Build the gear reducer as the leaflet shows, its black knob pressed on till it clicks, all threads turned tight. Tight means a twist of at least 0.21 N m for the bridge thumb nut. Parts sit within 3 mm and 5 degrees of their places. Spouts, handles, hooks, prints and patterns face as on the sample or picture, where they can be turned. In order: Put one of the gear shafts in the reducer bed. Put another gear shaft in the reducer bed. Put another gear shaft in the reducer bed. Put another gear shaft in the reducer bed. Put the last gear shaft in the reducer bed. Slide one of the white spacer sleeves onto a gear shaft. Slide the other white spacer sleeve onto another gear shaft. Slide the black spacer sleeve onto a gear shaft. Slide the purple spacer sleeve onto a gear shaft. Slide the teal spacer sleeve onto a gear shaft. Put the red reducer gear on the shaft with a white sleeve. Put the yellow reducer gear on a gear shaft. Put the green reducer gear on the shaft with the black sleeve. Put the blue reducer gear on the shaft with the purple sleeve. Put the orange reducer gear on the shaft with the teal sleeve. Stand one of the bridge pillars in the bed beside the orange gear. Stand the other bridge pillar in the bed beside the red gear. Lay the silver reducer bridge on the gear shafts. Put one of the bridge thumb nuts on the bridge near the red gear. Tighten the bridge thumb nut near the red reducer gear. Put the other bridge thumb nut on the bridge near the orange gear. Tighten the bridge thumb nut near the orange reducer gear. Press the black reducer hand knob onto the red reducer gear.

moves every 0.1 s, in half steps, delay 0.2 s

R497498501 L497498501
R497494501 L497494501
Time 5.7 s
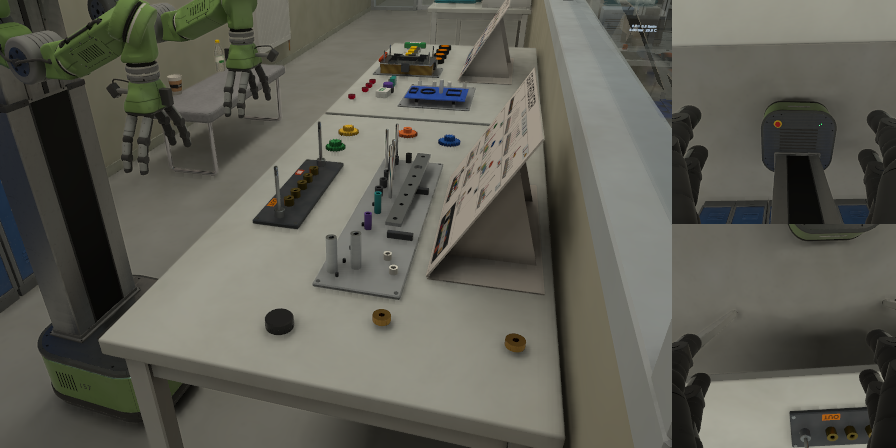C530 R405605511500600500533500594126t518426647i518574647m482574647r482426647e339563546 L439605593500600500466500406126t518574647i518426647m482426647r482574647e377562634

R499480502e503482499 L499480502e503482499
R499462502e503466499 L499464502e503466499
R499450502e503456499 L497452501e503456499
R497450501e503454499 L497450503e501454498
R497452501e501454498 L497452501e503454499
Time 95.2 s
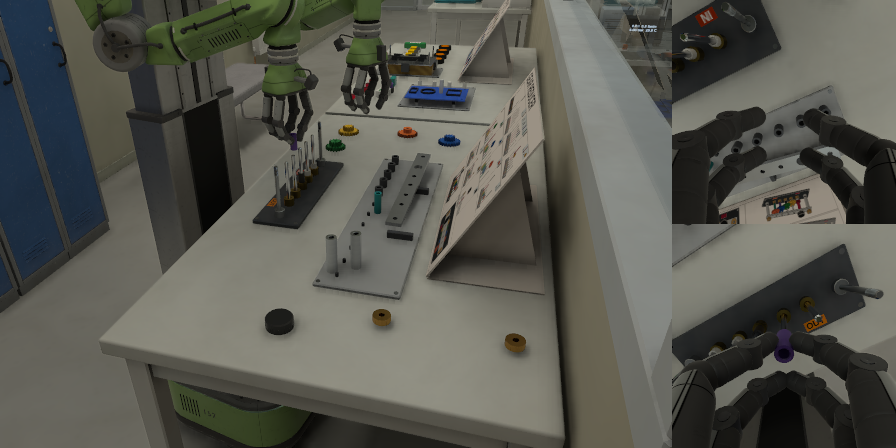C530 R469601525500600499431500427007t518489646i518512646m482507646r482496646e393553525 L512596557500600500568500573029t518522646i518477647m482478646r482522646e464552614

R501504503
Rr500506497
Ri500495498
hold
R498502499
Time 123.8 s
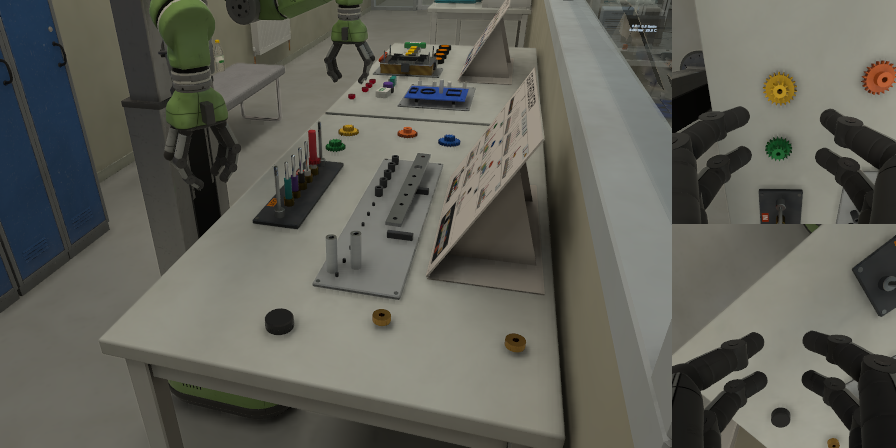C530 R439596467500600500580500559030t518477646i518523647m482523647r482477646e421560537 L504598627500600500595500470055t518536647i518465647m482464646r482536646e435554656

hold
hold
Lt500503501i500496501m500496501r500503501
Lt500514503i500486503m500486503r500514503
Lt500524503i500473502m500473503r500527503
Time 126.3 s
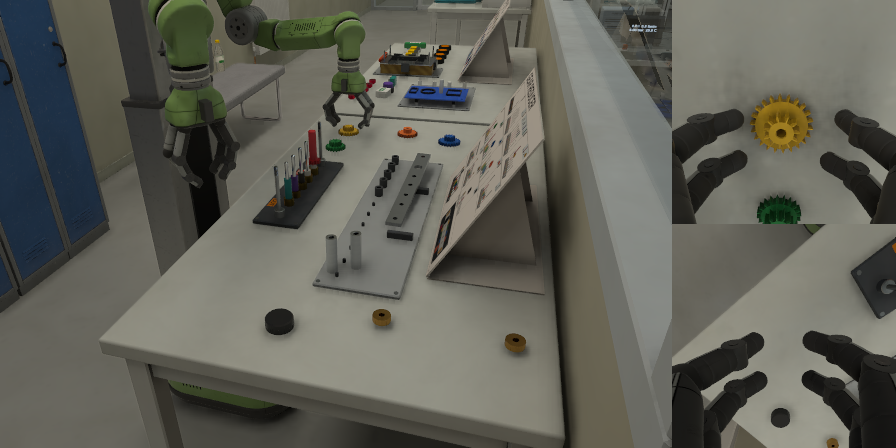C530 R439596467500600500580500559030t518477646i518523647m482523647r482477646e421560537 L503632627500600500595500470067t518546646i518463639m482462640r482538639e433568657

Lt500496500i500505498m500504499r500495498
Lt500502503i500500499m500500499r500500499
Lt500499498m500499500r500501500
Lt500497497i500502500m500503499r500498500
Lt500498494i500499500m500499500r500501500
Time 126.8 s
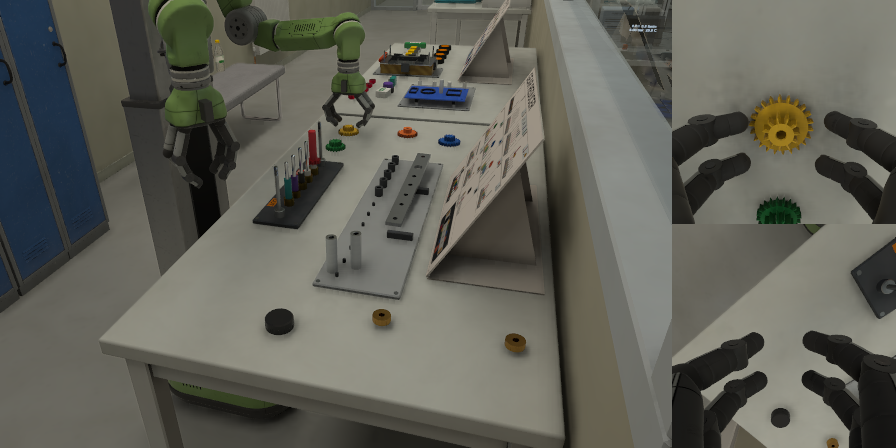C530 R439596467500600500580500559030t518477646i518523647m482523647r482477646e421560537 L504632627500600500595500470057t518537640i518465635m482465636r482535636e433568657

Li500499501
Lt500500498r500502500
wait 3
L497508503
L496518505
L496524505
L497526503
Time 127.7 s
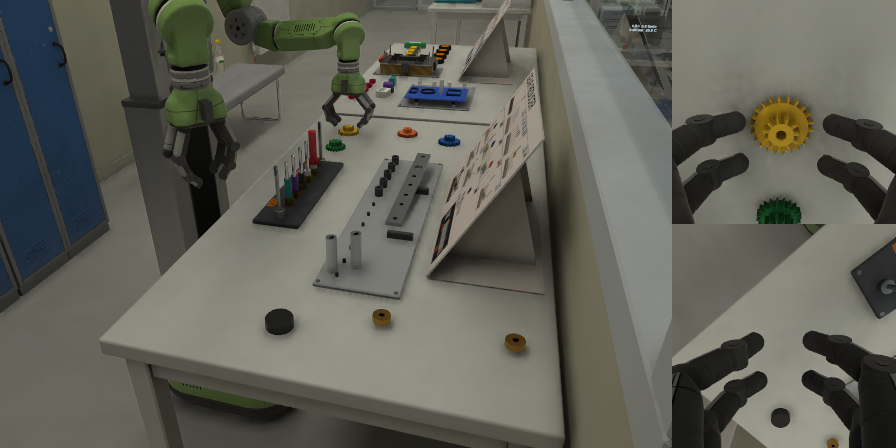C530 R439597467500600500580500559030t518477646i518523647m482523647r482477646e421560537 L503632627500600500595500470056t518536636i518464636m482464636r482535636e433568657

L499522502
L499516502t500498497i500503496m500503496r500498496
L499512502t500491495i500508494m500508495r500492495
L498512504t500495498i500502500m500502500r500498500
L498508504t500497500i500505500m500505500r500495500
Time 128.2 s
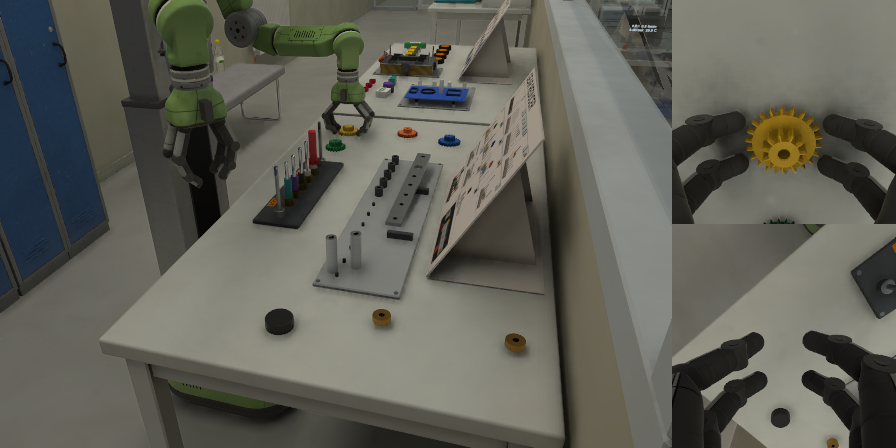C530 R439596467500600500580500559030t518477646i518523647m482523647r482477646e421560537 L503638627500600500595500470055t518535635i518464635m482465635r482535635e432570657

L497506503t500496500i500508500m500509499r500492499
Lt500494498i500510498m500511497r500490497
Li500509497
Lt500493496i500510495m500509495r500491495
Li500509496
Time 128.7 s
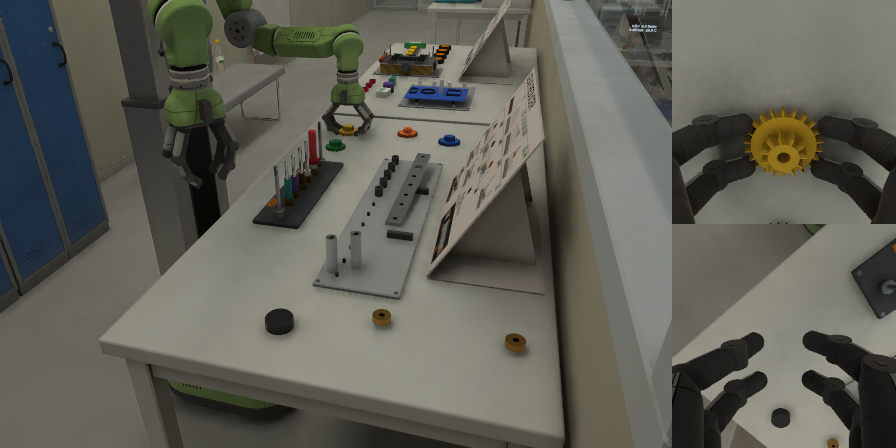C530 R439596467500600500580500559030t518477646i518523647m482523647r482477646e421560537 L503639627500600500595500470044t518531633i518470632m482471632r482529632e432570657

Lt500495497
Lr500492497
hold
L499496502
L498488499
L495476487
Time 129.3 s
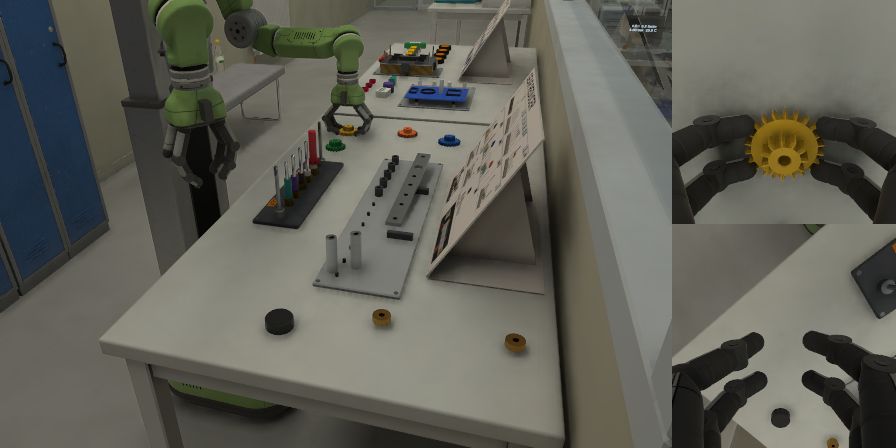C530 R439597467500600500580500559030t518477646i518523647m482523647r482477646e421560537 L503640628500600500595500470041t518529630i518472630m482472630r482529630e432570657

L490464469
L486456454
L484458444
L482464443
L485472451
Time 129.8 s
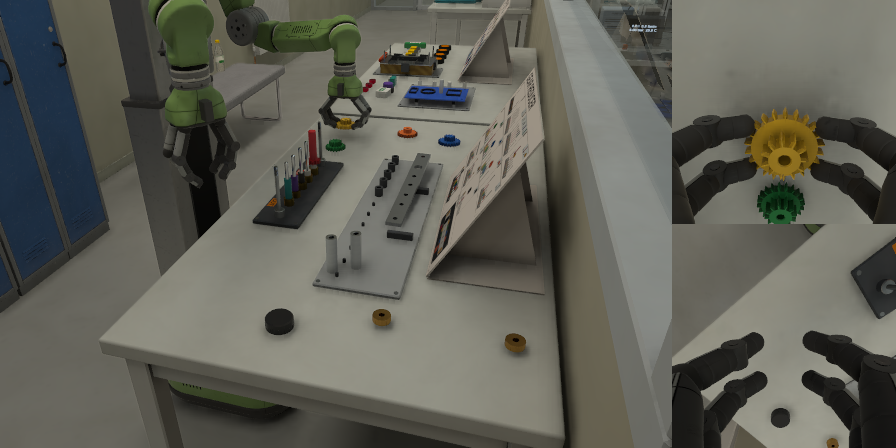C530 R439596467500600500580500559030t518477646i518523647m482523647r482477646e421560537 L501631620500600500595500470041t518529630i518472630m482472630r482529630e434569658

L485472451
L481468441
L478462428
L474456418
L472454412
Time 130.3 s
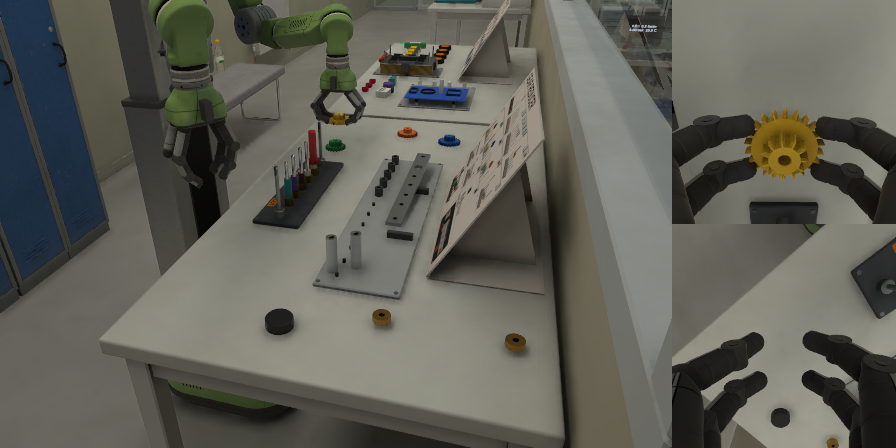C530 R439596467500600500580500559030t518477646i518523647m482523647r482477646e421560537 L496623603500600501595500470041t518529630i518472630m482472630r482529630e440568657

L473452411
L475452411499500502500
L474452413
L474452413
L472452412
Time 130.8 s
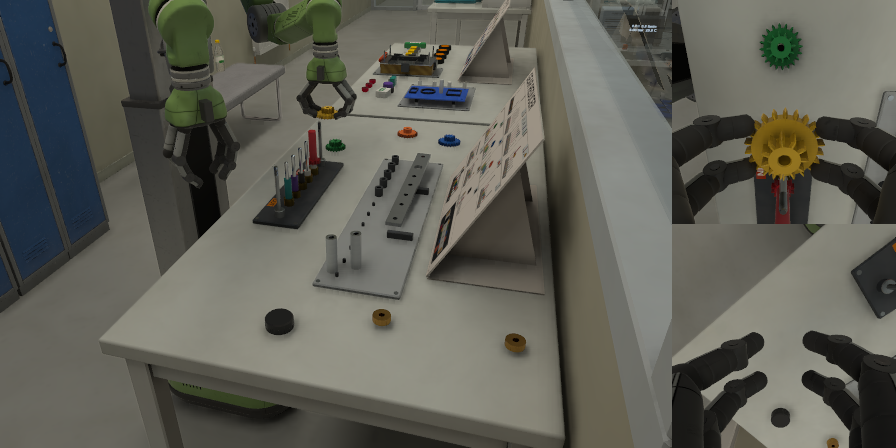C530 R439597467500600500580500559030t518477646i518523647m482523647r482477646e421560537 L488609576500600501595500470041t518529630i518472630m482472630r482529630e451564641

L472454412
L472456412
L473466419e512470431
L478486428e507478442
L483512446
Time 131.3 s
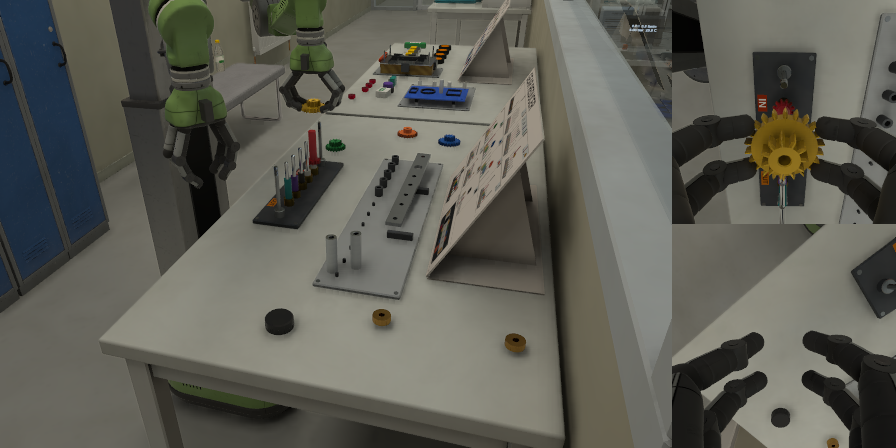C530 R439597467500600500580500559030t518477646i518523647m482523647r482477646e421560537 L481597552500600501595501470041t518529630i518472630m482472630r482529630e456556621

L487534466
L493546481
L496550494
L497544501
L499532502
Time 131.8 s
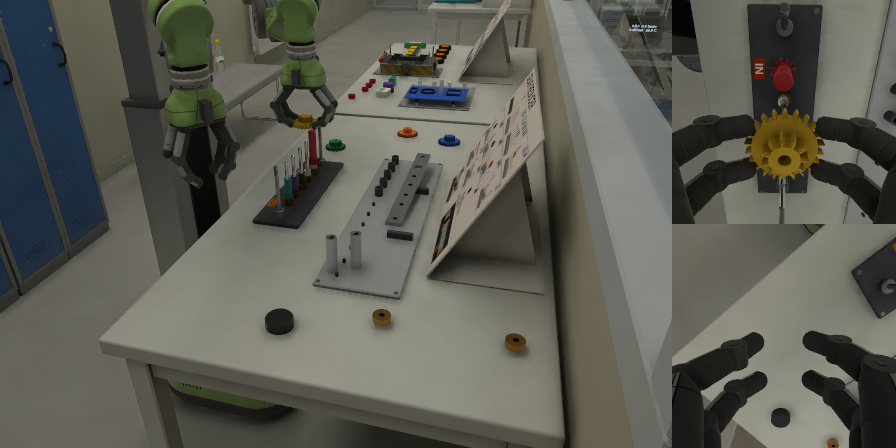C530 R439597467500600500580500559030t518477646i518523647m482523647r482477646e421560537 L478605542500600501595501470041t518529630i518472630m482472630r482529630e457557614

L501518503
hold
L498500504
hold
hold
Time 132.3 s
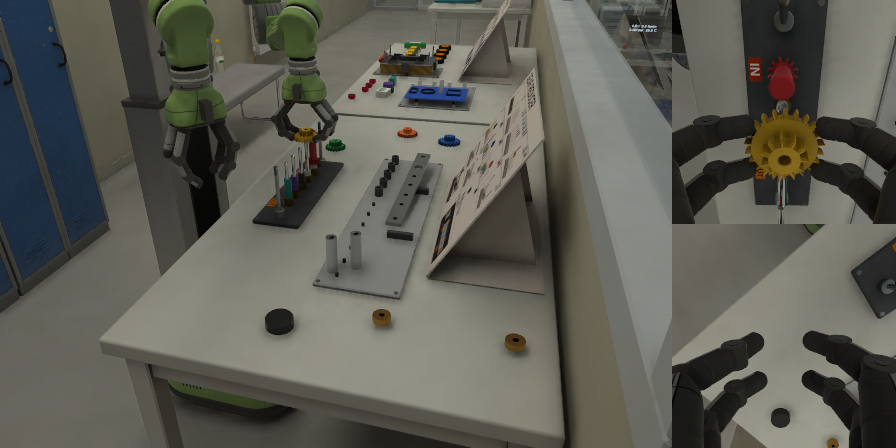C530 R439597467500600500580500559030t518477646i518523647m482523647r482477646e421560537 L478611542500600500595500470041t518529630i518472630m482472630r482529630e456560614

hold
hold
L500498504
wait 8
L497504503500498500500
L494510504498494499500
L495514502
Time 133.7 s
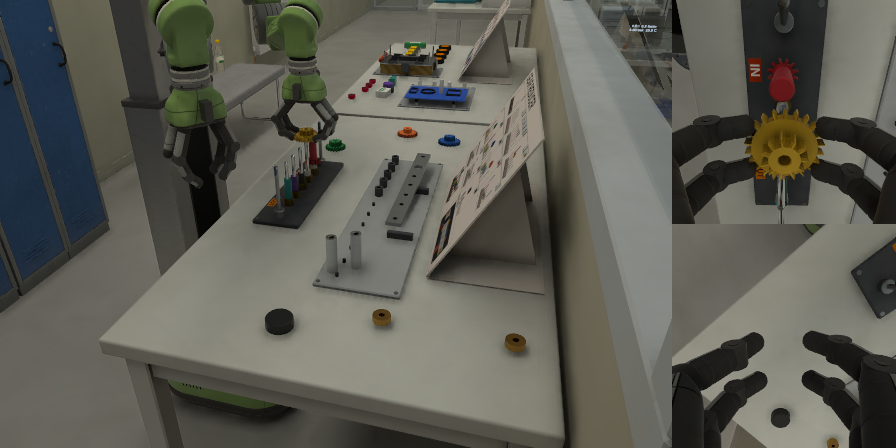C530 R439597467500600500580500559030t518477646i518523647m482523647r482477646e421560537 L478611542500600501596501470041t518529630i518472630m482472630r482529630e456561615

L497516503
L499528502
L499540502
L499544502
L499542502
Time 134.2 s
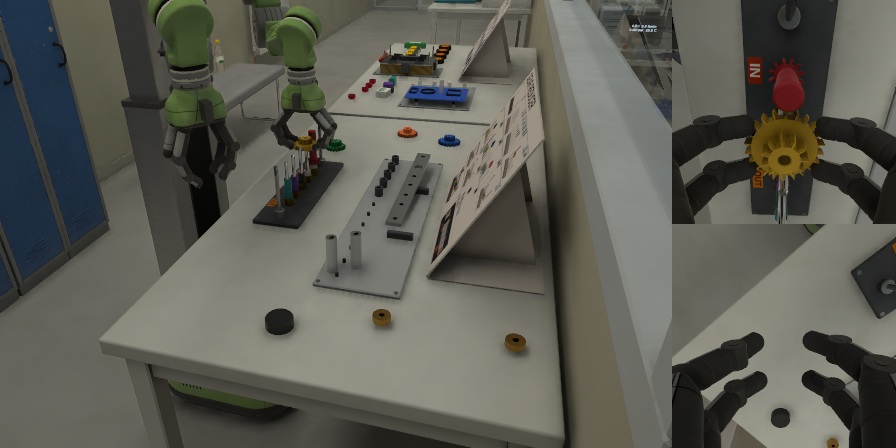C530 R439597467500600500580500559030t518477646i518523647m482523647r482477646e421560537 L477619542500600500596500472041t518529630i518472630m482472630r482529630e456564616

L499538502
L499532502
L498524504
L498516505
L498508504
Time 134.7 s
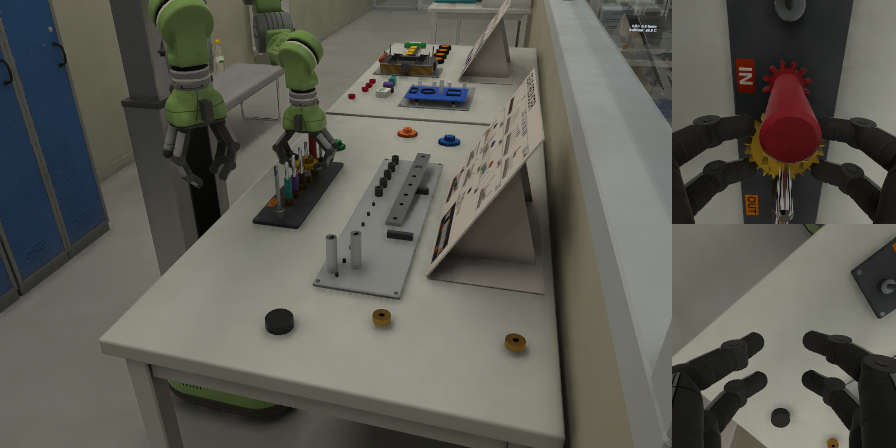C530 R439597467500600500580500559030t518477646i518523647m482523647r482477646e421560537 L478629542500600500596500472041t518529630i518472630m482472630r482529630e456566616

hold
hold
hold
L498498504t500498499i500504499m500504499r500496499
Lt500499500i500501500m500501500r500499500
Lt500501500i500499500m500499500r500501500
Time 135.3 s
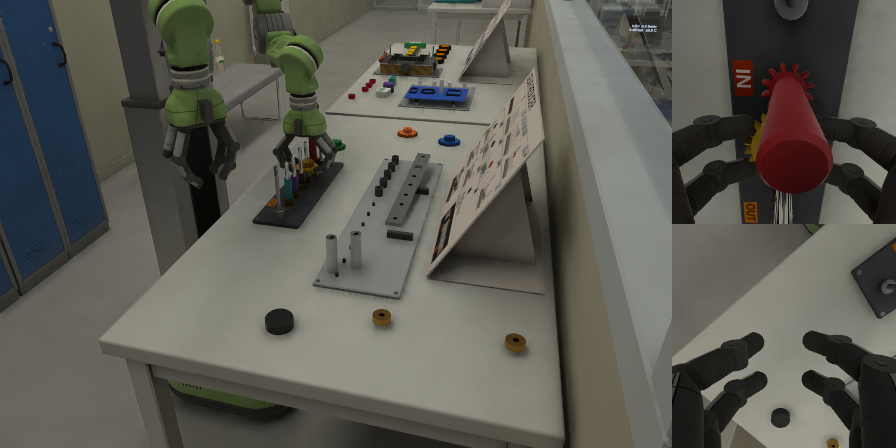C530 R439597467500600500580500559030t518477646i518523647m482523647r482477646e421560537 L477630542500600500596500472042t518529630i518472630m482472630r482529630e456567616

Lt500502500i500498500m500498500r500501500
Lt500502500i500498500m500498500r500502500
Lt500503501i500497500m500497500r500503501
Lt500507507i500491509m500491509r500509509
Lt500510509i500490510m500490511r500511511
Lt500506507i500494507m500494507r500506507
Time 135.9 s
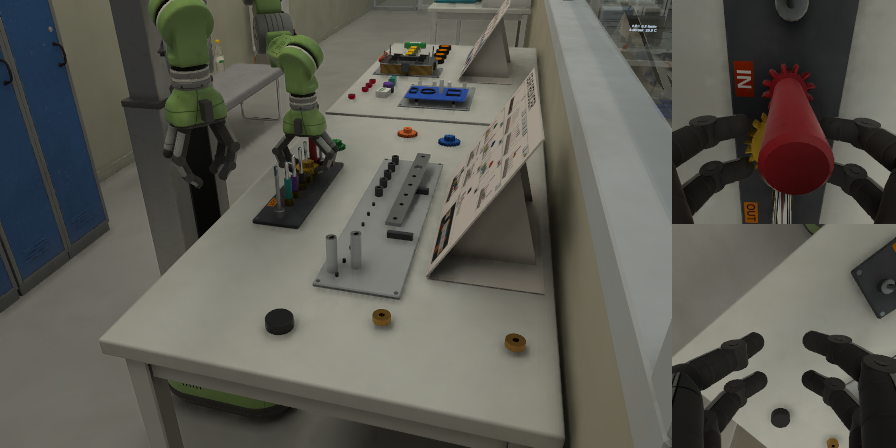C530 R439597467500600500580500559030t518477646i518523647m482523647r482477646e421560537 L477630542500600500596500472049t518533631i518468631m482468631r482532632e456567616

Lt500501503i500499502r500500502
Lm500502500
Li500501500m500501500
hold
hold
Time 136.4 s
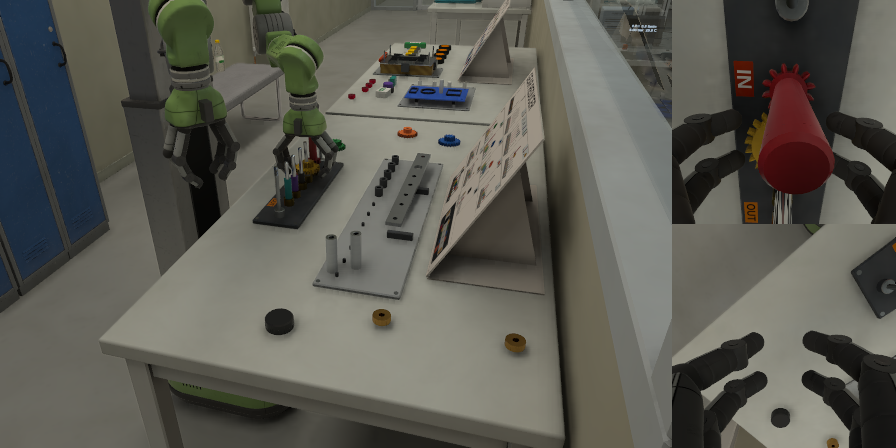C530 R439597467500600500580500559030t518477646i518523647m482523647r482477646e421560537 L477630542500600500596500472063t518539640i518460640m482460640r482540640e456567616

L501482503
L500464504
L501452516
L505450527t500498497i500503496m500503496r500497496
L510464540t500495493i500505493m500505493r500495493
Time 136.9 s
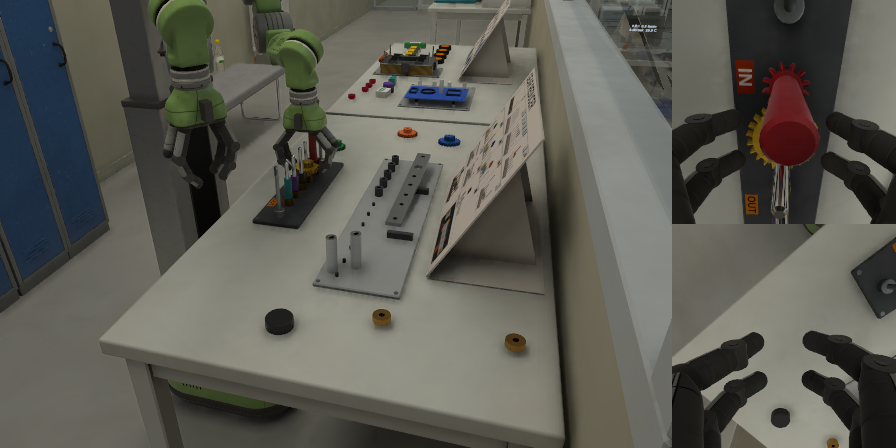C530 R439597467500600500580500559030t518477646i518523647m482523647r482477646e421560537 L478625542500600500596500472063t518539640i518461640m482461640r482539640e455566617

L512480552t500496494i500505493m500505493r500495493
L512496552t500497496r500497495
L513504548m500501498
L512510545503502499500t500499502i500502500m500502500r500499500
L511512547t500499503i500506498m500506498r500494498
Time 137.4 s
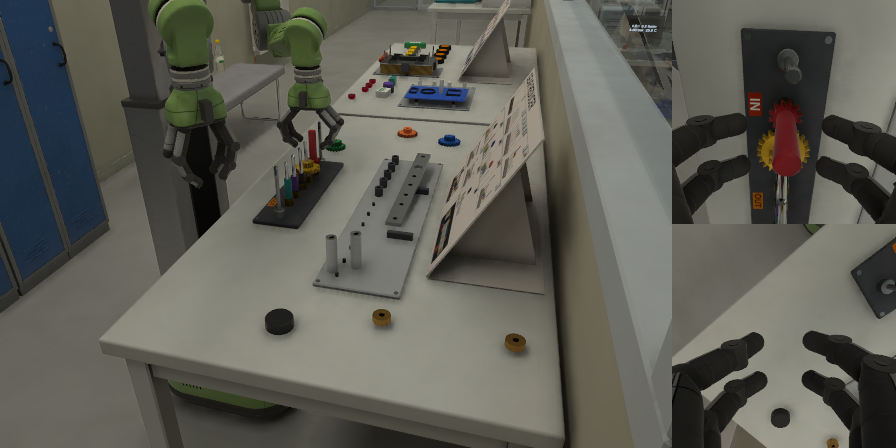C530 R439597467500600500580500559030t518477646i518523647m482523647r482477646e421560537 L481618554500600499596500472052t518534633i518467633m482467633r482533633e454567627

L516518562t500500499i500500499m500500499r500500499
L521522578500502500500t500500498m500498500r500501500
L525526590t500500497i500497501
L525528595
L525528595
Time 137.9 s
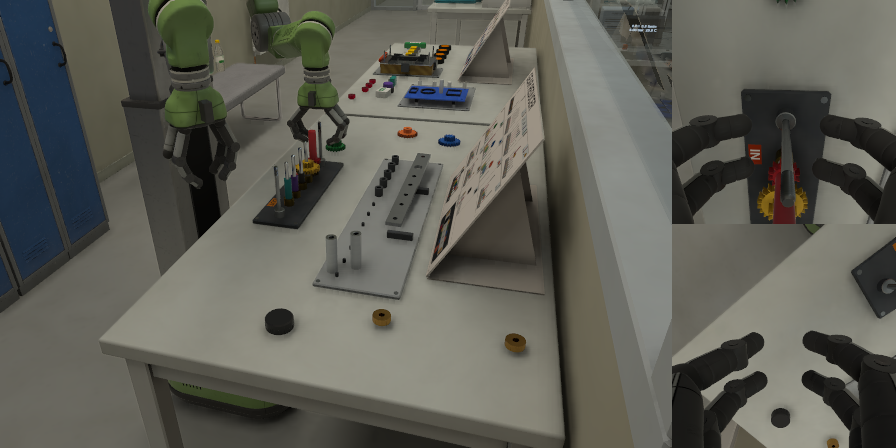C530 R439597467500600500580500559030t518477646i518523647m482523647r482477646e421560537 L486623571500600500596500471050t518533633i518468631m482468632r482532632e451570641

L523526590
L520522575
L516518562501502498500
L510512544
L505506527
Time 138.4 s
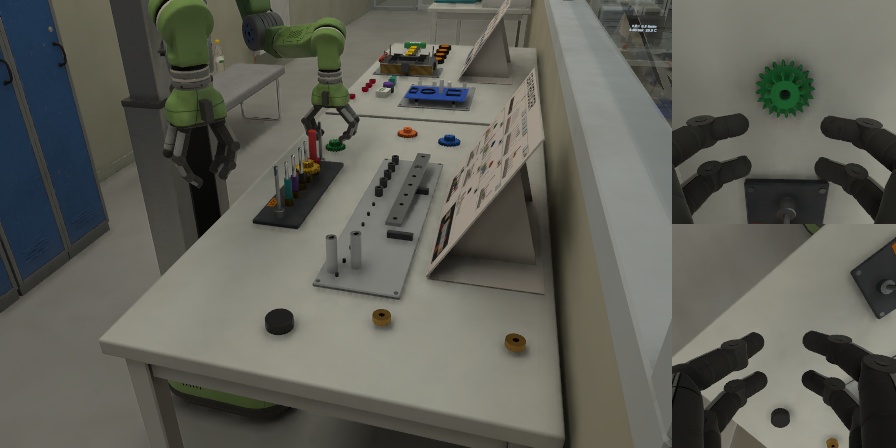C530 R439597467500600500580500559030t518477646i518523647m482523647r482477646e421560537 L492630594500600499596500470050t518533632i518467632m482467632r482532632e443572655

L503502512502500501500
hold
L499500502
hold
hold
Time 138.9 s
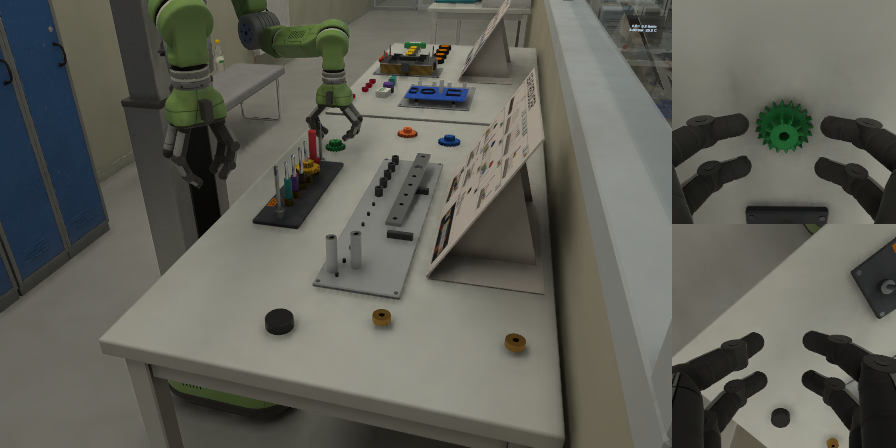C530 R439596467500600500580500559030t518477646i518523647m482523647r482477646e421560537 L494631599500600500595500470050t518533632i518467632m482467632r482532632e442572656

hold
L499510502
L500522500
L500528500
L500528500
L499524502
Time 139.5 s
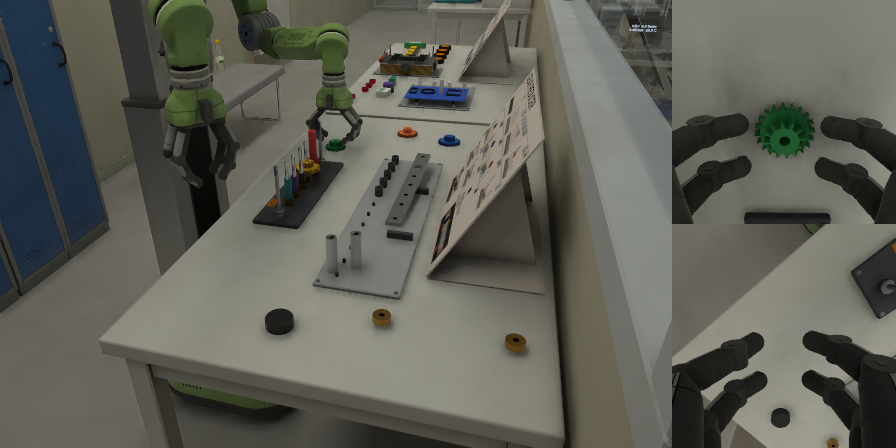C530 R439597467500600500580500559030t518477646i518523647m482523647r482477646e421560537 L494635599500600500595500470050t518533632i518467632m482467632r482533632e442573655

L498516504
L499508502
hold
Lr500501500
Lt500497499i500503499m500503499r500498499
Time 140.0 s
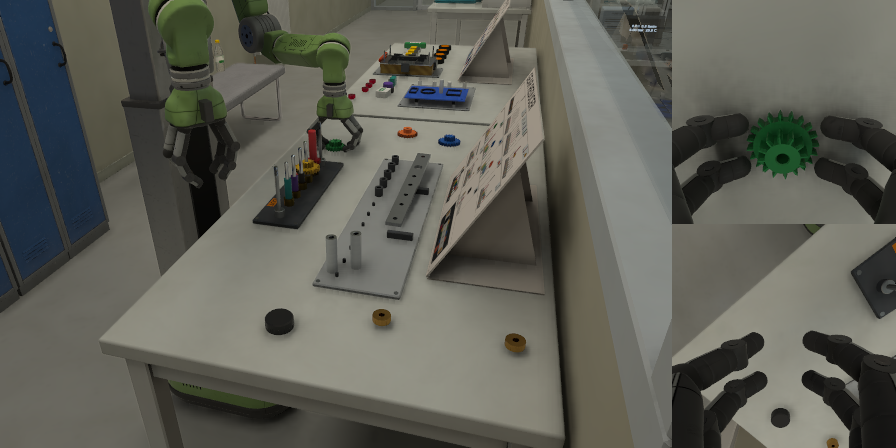C530 R439597467500600500580500559030t518477646i518523647m482523647r482477646e421560537 L494639598500600500595500470051t518533632i518467632m482467632r482532632e442574655

Lt500491499i500508499m500509499r500492499
L498504504t500499500i500501500m500502500r500499500
Lt500498498i500504498m500504498r500496498
L498502504t500494497i500510496m500509496r500490496
Lt500491496i500513495m500512495r500487495
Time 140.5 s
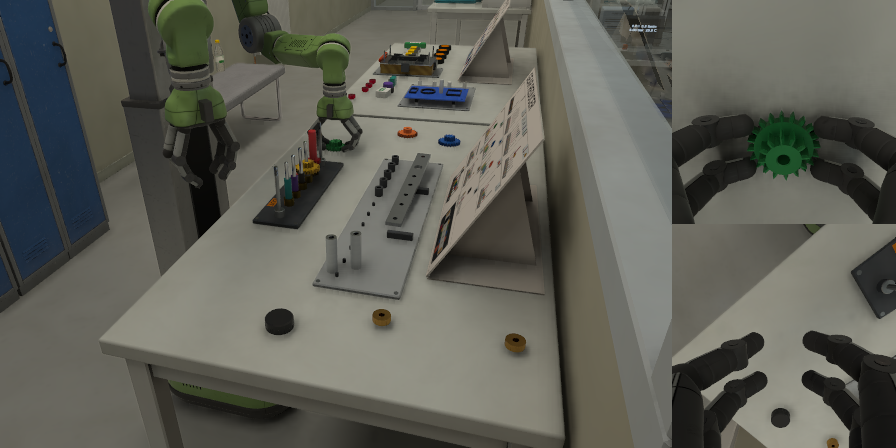C530 R439597467500600500580500559030t518477646i518523647m482523647r482477646e421560537 L494639598500600500595500470042t518529631i518471631m482472631r482529631e442574655

Lt500493498
Li500509497r500491497
hold
Lm500509497
Lt500495498
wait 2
L499480502
L499456502
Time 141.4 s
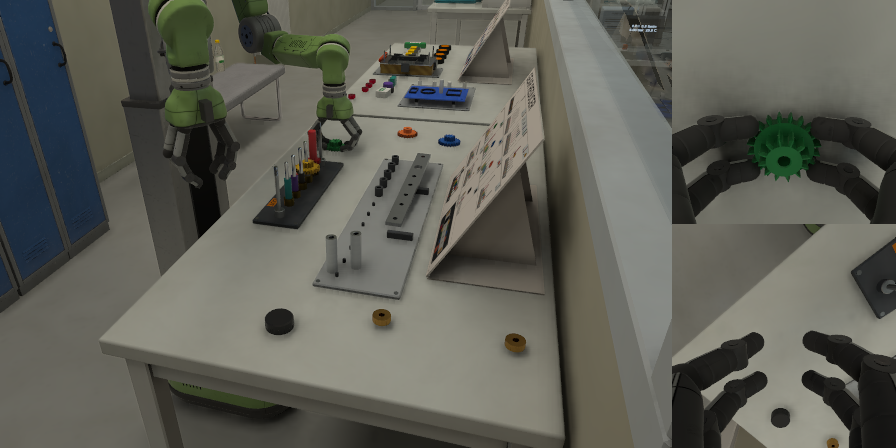C530 R439597467500600500580500559030t518477646i518523647m482523647r482477646e421560537 L494640599500600500595500470035t518525630i518475629m482475629r482525629e442574655

L497428501
L497408501
L497398497
L496398485
L489412462
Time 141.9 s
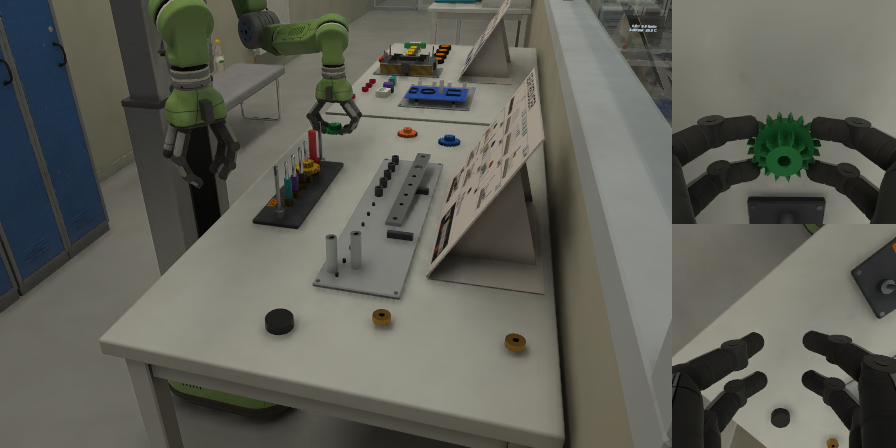C530 R439597467500600500580500559030t518477646i518523647m482523647r482477646e421560537 L494623598500600500595500470035t518525630i518475629m482475629r482525629e442569655

Re500502500 L481434441e528466462
L475462420
L473484406500500500500
L471498399
L470502398
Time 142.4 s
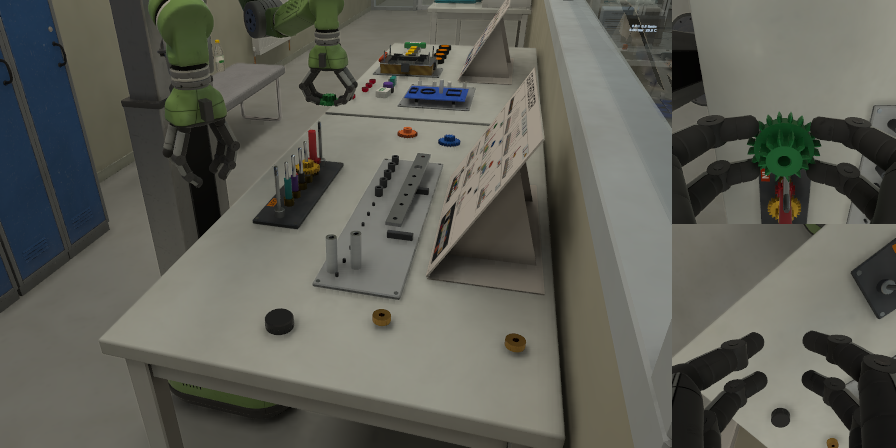C530 R439597467500600500580500559030t518477646i518523647m482523647r482477646e421560537 L489605583500600501595500470035t518525630i518475629m482475629r482525629e450562644

L469504404
L472504412
L478504428
L481502441
L484502449
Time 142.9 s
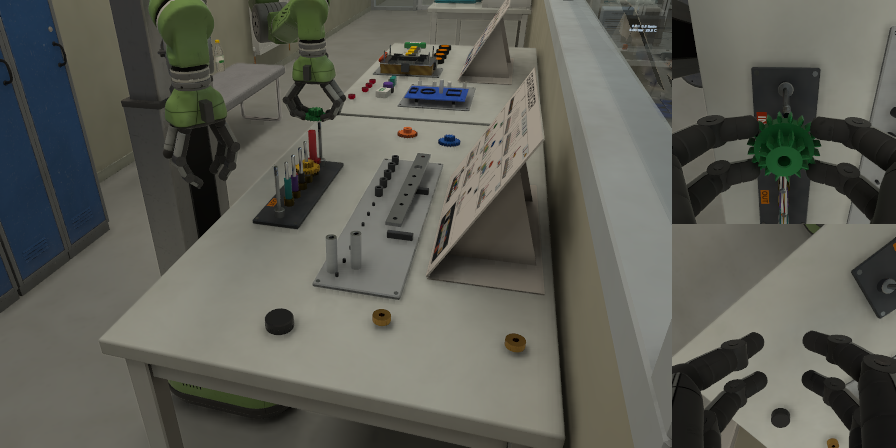C530 R439597467500600500580500559030t518477646i518523647m482523647r482477646e421560537 L482606559500600501595500470035t518525630i518475629m482475629r482525629e455562628

L483502450
L482506439
L478510428497498501500
L483510442
L489510466
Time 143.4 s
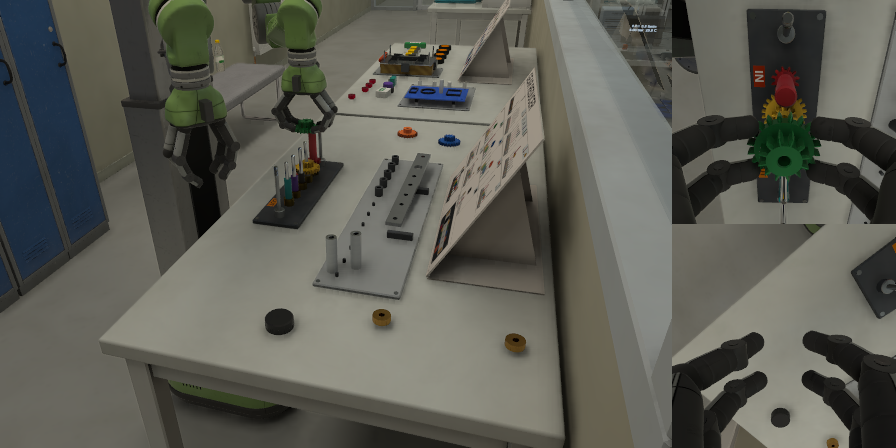C530 R439596467500600500580500559030t518477646i518523647m482523647r482477646e421560537 L477608540500600501595500470035t518525630i518475629m482475629r482525629e456559611

L495510487
L496506498
L498502504
hold
hold
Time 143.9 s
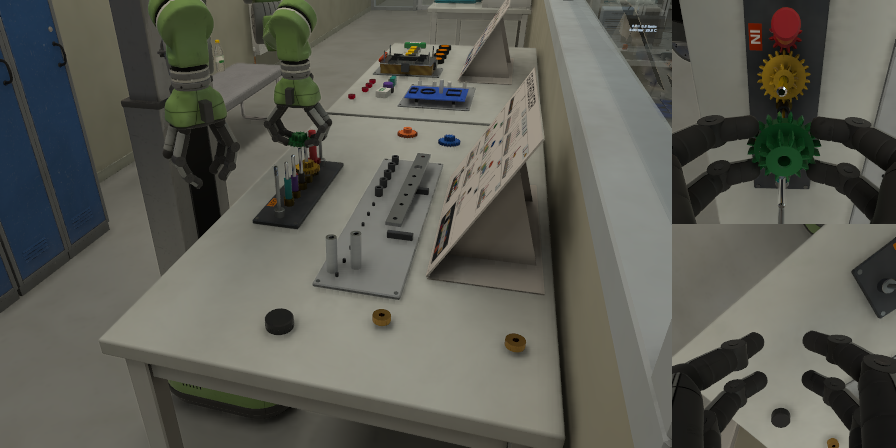C530 R439597467500600500580500559030t518477646i518523647m482523647r482477646e421560537 L475610533500600500596500471035t518525630i518475629m482475629r482525629e456559607

hold
hold
hold
hold
hold
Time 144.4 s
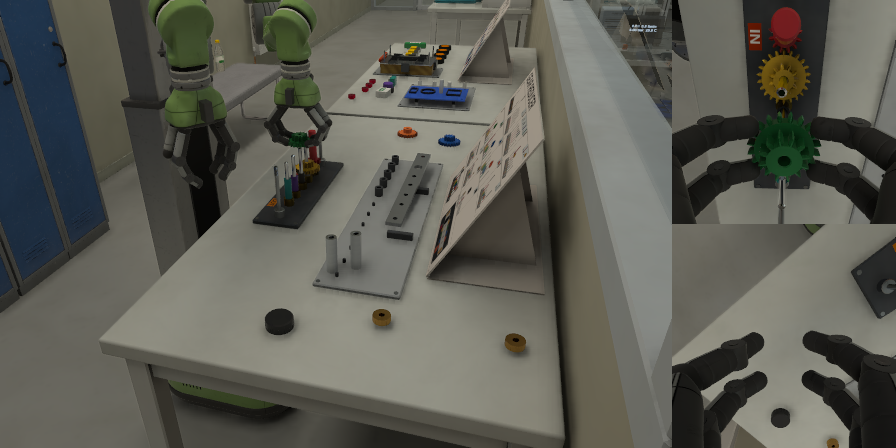C530 R439597467500600500580500559030t518477646i518523647m482523647r482477646e421560537 L475611533500600500596500471035t518525630i518475629m482475629r482525629e456559607

hold
L497504501500492500500
L497508501501486498500
L497510501499490497500
L497512501498496499500
L497516503
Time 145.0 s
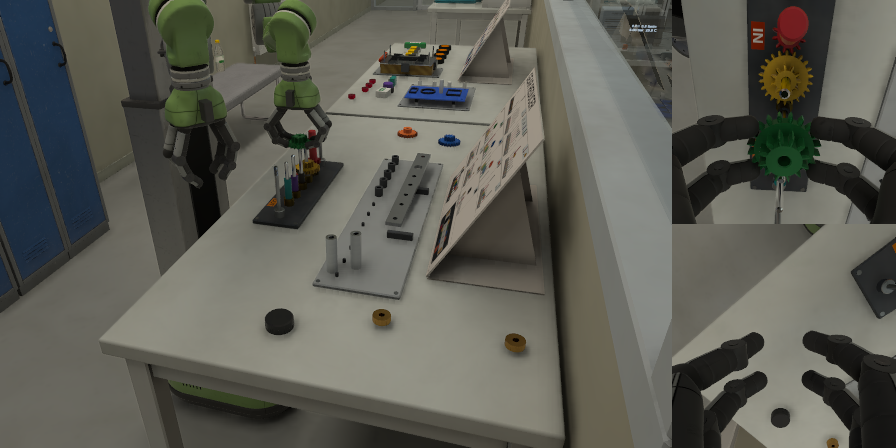C530 R439597467500600500580500559030t518477646i518523647m482523647r482477646e421560537 L475612533500600500597500477035t518525630i518475629m482475629r482525629e456560607

L498522504
L499534502
L499544502
L499542502
L499534502
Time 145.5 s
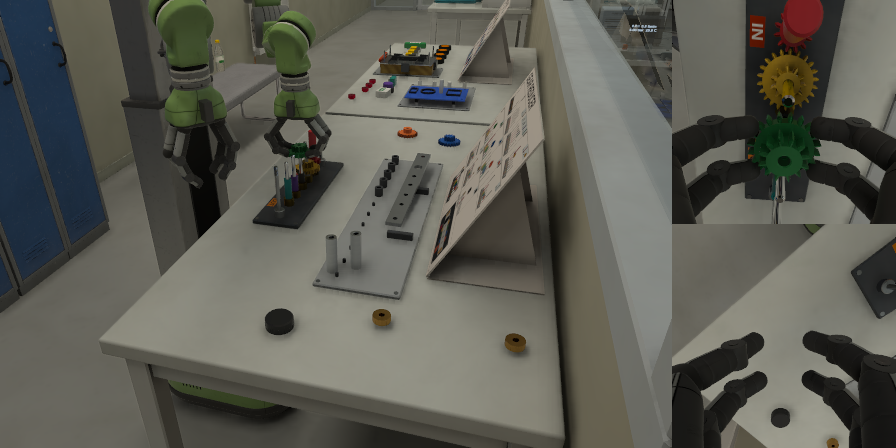C530 R439597467500600500580500559030t518477646i518523647m482523647r482477646e421560537 L475618532500600500597500478035t518525630i518475629m482475629r482525629e456561607

L498524504
L498516504
L498508504
hold
Lt500494497i500508498m500509498r500491498
